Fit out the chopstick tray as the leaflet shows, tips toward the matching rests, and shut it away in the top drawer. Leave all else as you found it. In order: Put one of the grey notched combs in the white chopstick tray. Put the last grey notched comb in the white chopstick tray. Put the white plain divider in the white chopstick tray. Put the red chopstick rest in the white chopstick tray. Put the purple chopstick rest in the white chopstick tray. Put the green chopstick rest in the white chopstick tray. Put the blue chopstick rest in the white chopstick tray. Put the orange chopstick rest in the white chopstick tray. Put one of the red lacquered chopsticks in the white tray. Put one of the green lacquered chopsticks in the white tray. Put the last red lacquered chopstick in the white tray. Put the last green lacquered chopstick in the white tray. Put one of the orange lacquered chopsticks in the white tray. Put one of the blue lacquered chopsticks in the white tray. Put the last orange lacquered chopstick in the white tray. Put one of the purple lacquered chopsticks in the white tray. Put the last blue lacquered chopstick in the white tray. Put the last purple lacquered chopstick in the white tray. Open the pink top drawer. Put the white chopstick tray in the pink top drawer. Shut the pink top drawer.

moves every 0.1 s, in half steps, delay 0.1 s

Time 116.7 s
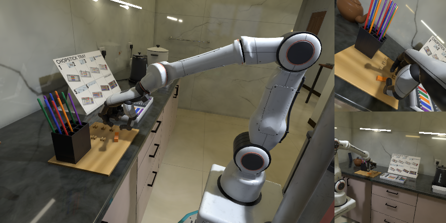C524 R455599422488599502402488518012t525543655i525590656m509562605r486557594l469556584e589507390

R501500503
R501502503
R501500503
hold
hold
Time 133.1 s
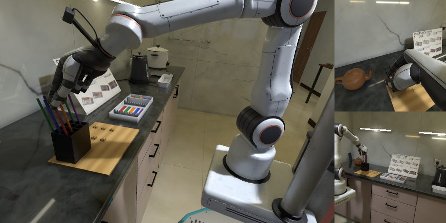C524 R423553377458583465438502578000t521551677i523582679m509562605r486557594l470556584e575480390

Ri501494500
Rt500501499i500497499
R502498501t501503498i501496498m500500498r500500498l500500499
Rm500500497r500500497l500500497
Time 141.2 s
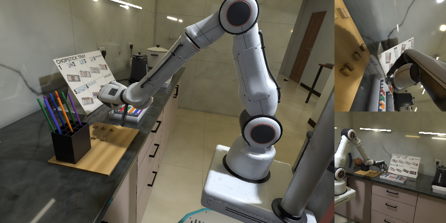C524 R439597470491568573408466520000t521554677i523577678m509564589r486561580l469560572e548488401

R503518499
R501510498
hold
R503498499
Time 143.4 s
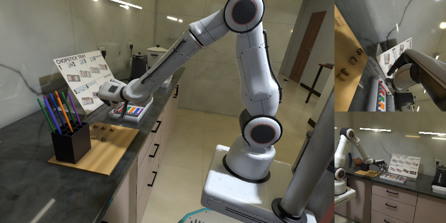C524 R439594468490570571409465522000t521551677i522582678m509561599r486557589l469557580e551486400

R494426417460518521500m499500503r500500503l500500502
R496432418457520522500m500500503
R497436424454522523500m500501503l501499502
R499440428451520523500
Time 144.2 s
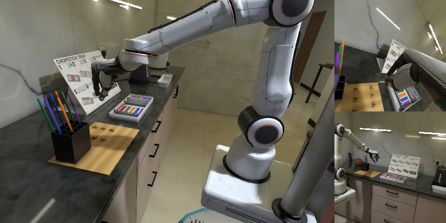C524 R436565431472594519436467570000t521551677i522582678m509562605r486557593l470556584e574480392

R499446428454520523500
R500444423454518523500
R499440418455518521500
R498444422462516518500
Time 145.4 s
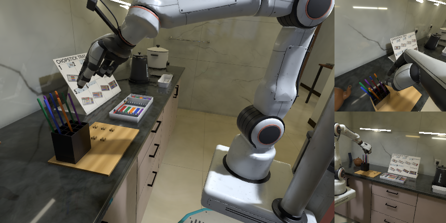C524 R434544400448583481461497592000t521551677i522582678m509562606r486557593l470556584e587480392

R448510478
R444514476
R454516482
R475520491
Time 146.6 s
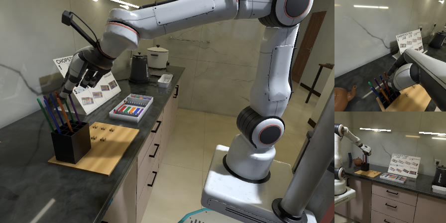C524 R421553395448583480461497592000t521551677i522582678m509562606r486557593l470556584e572480390

Ri501494500
Rt500503499i500498499
R502494501t501507498i501495498m500500497r500501498l500500499
R500486500t500505499i500497499m500499495r500500496l500500496
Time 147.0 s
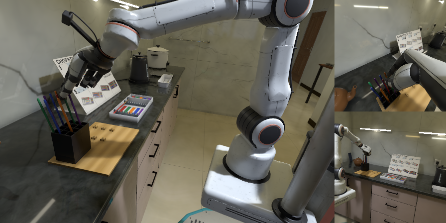C524 R421553395448583481461497592000t521552677i523577678m509562606r486557593l470556584e572480390

R498474499t501504499r500500496
R495464497m500500496r500500496l501501496
R497464498i501496498m500501496r499501497
R498478499l500501498
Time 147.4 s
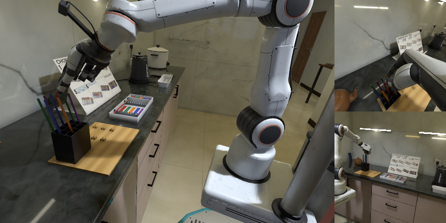C524 R420547395448583481461497592000t521553676i523577679m509562600r486557588l470556580e572480390

hold
hold
Rm500500499r500501499
hold
hold
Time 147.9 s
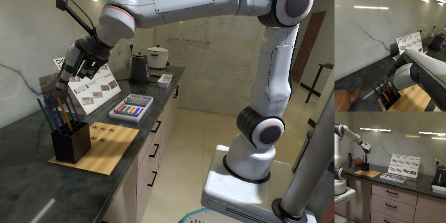C524 R420545394448583480461497592000t521553676i523577678m509562597r486558586l469557578e572480390

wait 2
R505512503
R507528504
R508534505
R508530505t500503499i500498499
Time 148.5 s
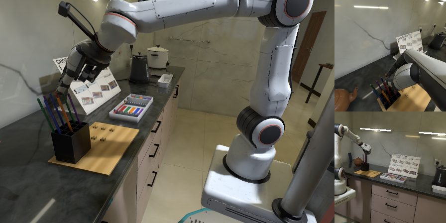C524 R421550395448583480461497592000t521553676i523577678m509562597r486558586l469557578e572480390

R508516503t500501500i500499500
R504504501t500499500i500501500
R502498501t500498500i500501500
Rt500498500i500502500
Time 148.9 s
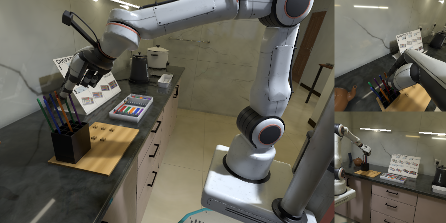C524 R422553395448583480461497592000t521552677i523578678m509562597r486558586l469557578e572480390

hold
Rt500499500
Rt500501500i499502500m500500503r500500503l500500502
R504498501t500503500i500498500m500500509r500499508l501498506
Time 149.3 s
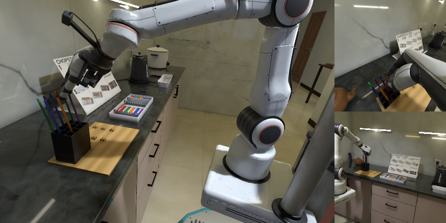C524 R421553395448583481461497592000t521550677i523579678m509562597r486558586l469557578e572480390

Rt500505500i500496500r500499507
Rt500505500m500500505l501499504
Rt500501500i500499500
Rt500502499i500498499m500500498r500500498l500501499
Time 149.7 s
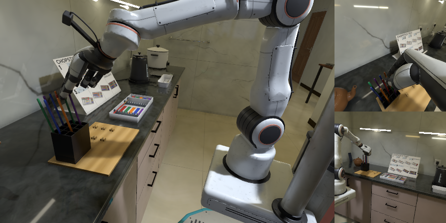C524 R422553395448583481461497592000t521553677i523578679m509562605r486557594l470555584e572480390

Rm500500496r500500497l500501497
Rt501504499i501496499m500500496r500500496
Rm500500497l501500498
hold
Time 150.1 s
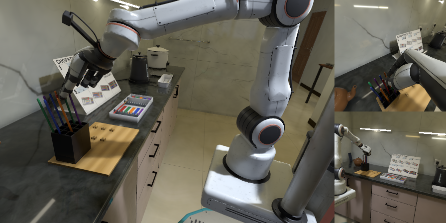C524 R422553395448583481461497592000t521553677i523578678m509562601r486557590l469556582e572480390

Rt500505499i500495499m500500499r500501499l501500499
Rt500509497i501491497m500500496r500501497l500501497
Rr500500496l501501497
Rt501510497m500500496r500501496l501501497
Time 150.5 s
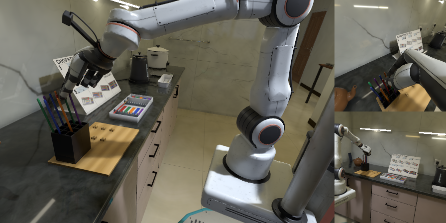C524 R422553395448583481461497592000t521554677i523577678m509562598r486558588l470557579e572480390

R501496503m500500496r500501496l501501497
R500488500t501509498m500500496r500501496l500501497
R498476499m500500496r499501496l500501497
R497466498m500501496r499501497l500501497
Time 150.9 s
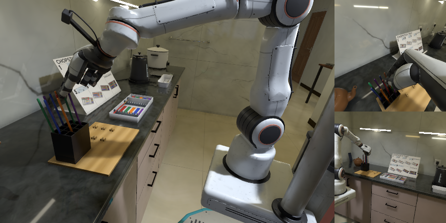C524 R421551395448583481461497592000t521554677i523577678m509562593r486559583l470558575e572480390

R497462498
R498474499m500501497r500502498l500501498
hold
R502498501
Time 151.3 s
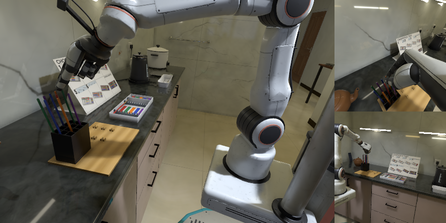C524 R421545395448583481461497592000t521554677i523577678m509564589r486560580l469559573e572480390

hold
R502492501
R497468498
R492438495
R487408491
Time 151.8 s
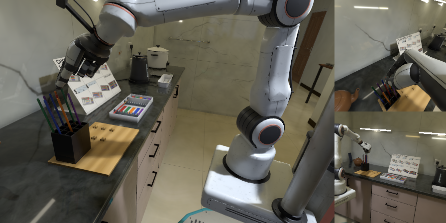C524 R420544394448583481461497592000t521554677i523577678m509564589r486561580l469560572e572480390

R486394493
R492406509504498498500
R503434533508494495500
R516466568515490488500
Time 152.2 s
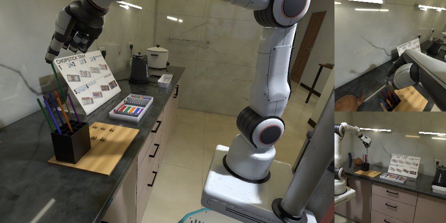C524 R417523394449584481460496592000t521554677i523577678m509564589r486561580l469560572e570481390

R529494595522484481500
R533526603531480475500
R534550598535478473500
R528572581537476469500
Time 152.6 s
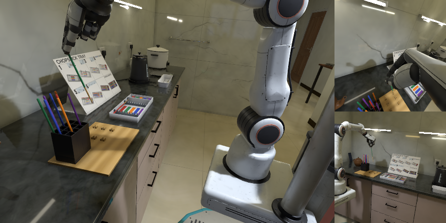C524 R423521412462592490449488585000t521554677i523577678m509564589r486561580l469560572e570481392

R526582570540476469500
R523588563540476469500
R523586560540476469500
R524586559540474469500
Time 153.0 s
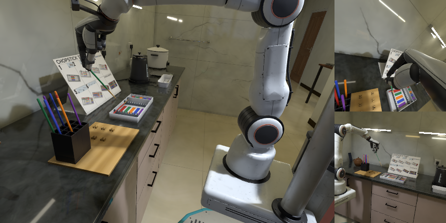C524 R429539429485598512430481569000t521554677i523577678m509564589r486561580l469560572e569481393

R525586557540474469500
R527588558540476469500
R525590560539476470500
R528594564539474470500
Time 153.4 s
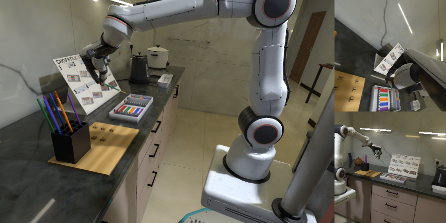C524 R435558444504592540414483548000t521554677i523577678m509564589r486561580l469560572e564482394

R531598566537476469500
R531600566535478473500
R528594564530480476500t502509497
R524574551523484484500
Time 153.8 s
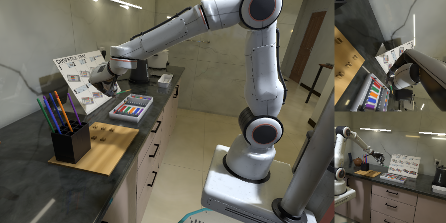C524 R441578460514575565404493528000t521554677i523577678m509564589r486561580l469560572e557484396

R519554536515490488500
R511528517508494495500
R504508505
hold
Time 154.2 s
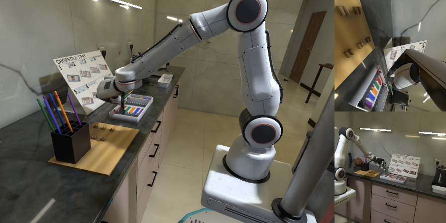C524 R445590469515565574402500520000t521554677i523577678m509564589r486561580l469560572e552486399

hold
R504516501496500502500
R504532501493502503500
R504540501492502502500
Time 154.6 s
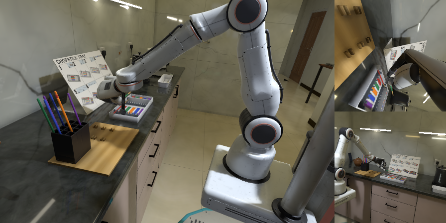C524 R445591469514566574402499519000t521554677i523577678m509564589r486561580l469560572e552486399

R502538497492500502500
R504528498
R503518499
R502514501
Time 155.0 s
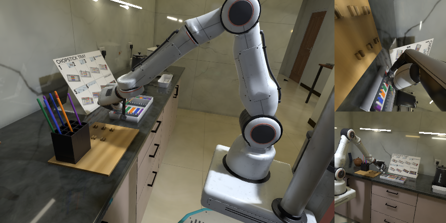C524 R445600468514570570402500520000t521554677i523577678m509564589r486561580l469560572e548487400

R503514499
R503508499
hold
hold
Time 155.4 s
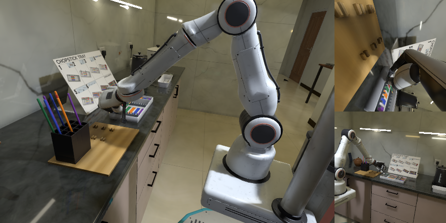C524 R446603468514570570402500520000t521554677i523577678m509564589r486561580l469560572e547488401

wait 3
R501498498
hold
hold
R503500499
hold
Rt501505499i501496499
Rt500499500i500499500
Ri500501500
Rt500498500i500501500
Rt501498500i500502500
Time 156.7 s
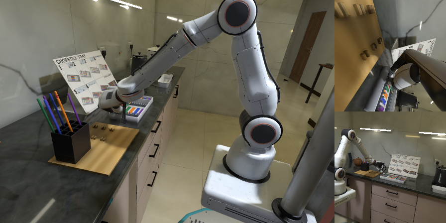C524 R445603468514570570402499520000t521553677i523578679m509564589r486561580l469560572e547488401

Rt500498500i499503500
Rt500495500i499507500m500499506r500499502l501498504
Ri499508499r500497509l500498504
Ri499507499m500498511r500499507l501497508
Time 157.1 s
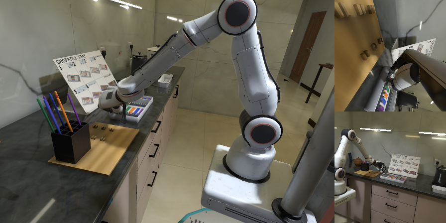C524 R446603468514570570402499520001t521550677i523580678m509564590r486560580l469559573e547488401

Ri499505500m500500506r500499504l500499505
R501482496t501503499i500501500m499499509r500499507l501498507
R501452491499502502500t501507499i500496500m499500503r500499504l501499503
R498430470495510511500t501506499m500500499r499500500l501500499
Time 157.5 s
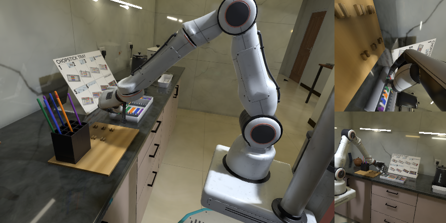C524 R445602468514570570402500520006t521547677i522587678m509562601r486558589l469556581e547488401

R492426435487520527500t500504499i500496499m500500496r500500496
R491432415482530538500t500498501i500499501m500500503r500499503l500500502
R491438415482534543500t500499500i500499500r500500504
R492448421482534543500t500498501i500502501r500500504
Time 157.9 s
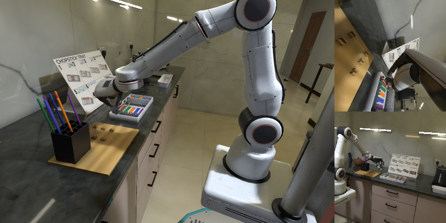C524 R444588455509577563407484533000t522553676i523582677m509562601r486557589l470556581e556484395

R494450425479536543500i500500501
R494452429479536543500i500500501r500500501
R494454432480534542500i500499500
R496458433479534543500
